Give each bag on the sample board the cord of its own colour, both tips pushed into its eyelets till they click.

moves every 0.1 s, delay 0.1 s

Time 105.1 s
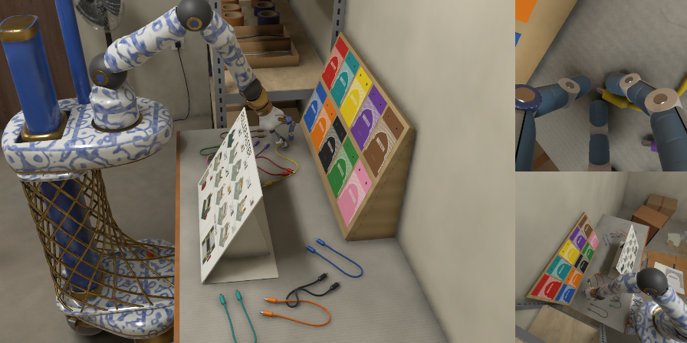C534 R523732638548587515417550474019t500481646i514506650m483507649e457610603

hold
hold
hold
hold
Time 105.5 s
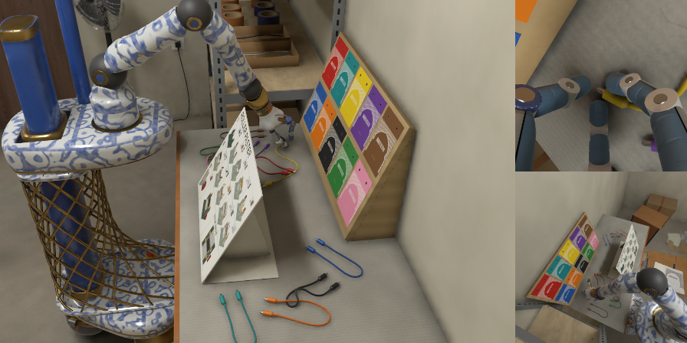C534 R523732638548587515417550474019t500481646i514506650m483507649e457610603

hold
hold
hold
hold
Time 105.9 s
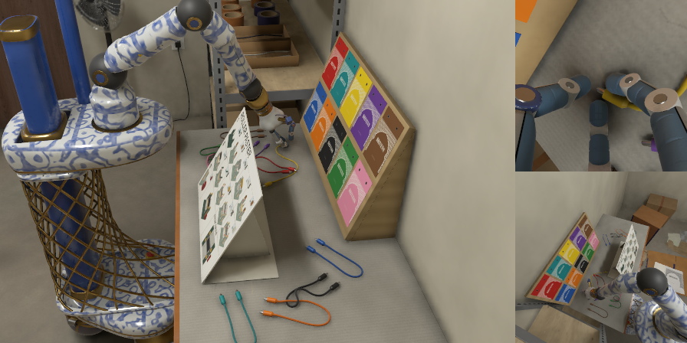C534 R523732638548587515417550474019t500481646i514506650m483507649e457610603

hold
R499500501i501500500m501500500
R497494500i501500500m501500500
R494485499t500499500m501500499
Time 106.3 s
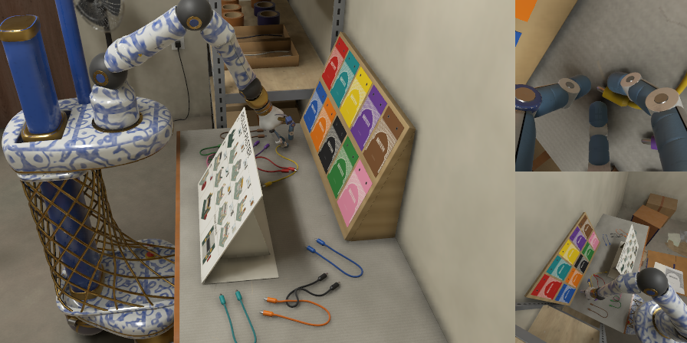C534 R523731638547587515417550474021t500481646i515506650m482508650e457609603

R492476498t500495500i504503498m497503498
R491472497t500497500i504504498m498503498
R492473497t500499500i503504498m500502498
R495483499t500503500i500502499
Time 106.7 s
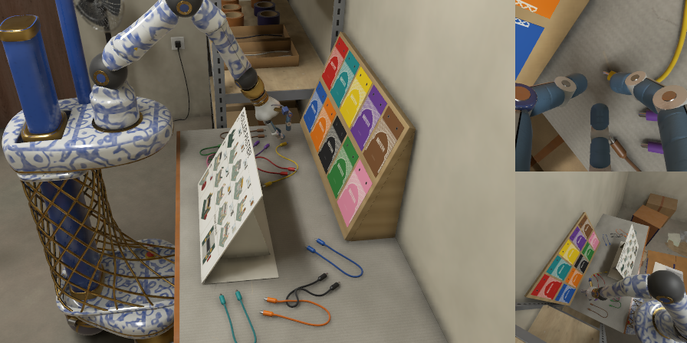C534 R520721637548587515417550474026t500478647i517508648m481510648e450601606

Rt500503500i499501499
Ri499500499m501500500
hold
hold
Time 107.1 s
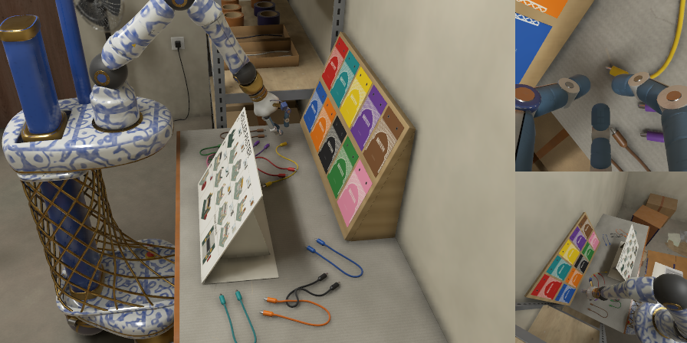C534 R519718637547587515417550474023t500481646i517510647m483510647e447597608

hold
hold
R497502499500500501500
R492505498500498503500
